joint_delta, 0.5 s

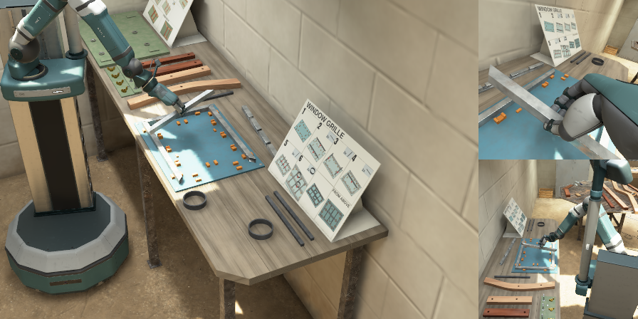R joints -65 34 115 -16 46, 281 558 122, -27 45 -85, 87 50 0, 14, tips 17 33 124, 21 62 125, 4 61 125. Torso joints 688. Base. Camera 2351 454 1431, -79 13 -60, 16 99 0

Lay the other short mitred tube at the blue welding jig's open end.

R551574365551490486t503524491i499486495m501491496 B500500501
